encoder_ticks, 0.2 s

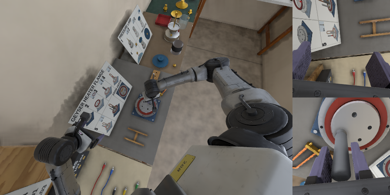R joints 35 52 -72 113 50 -79 84, 372 -249 959, 0 0 -100, 40 91 0, 33. L joints 21 21 -27 129 47 -107 151, 407 104 1144, 17 -41 -90, -98 -16 -12, 94. Torso joints 560. Base. Head -44 69. Camera 200 -39 1683, 26 -25 -93, -70 -71 0
2445,2638,1233,3338,2612,1150,3004,33,2286,2284,1742,3512,2581,827,3764,94,560,0,0,2048,1542,2829

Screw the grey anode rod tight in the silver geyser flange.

2483,2644,1183,3338,2623,1171,2727,33,2286,2284,1742,3512,2581,826,3764,94,560,0,0,2048,1542,2829
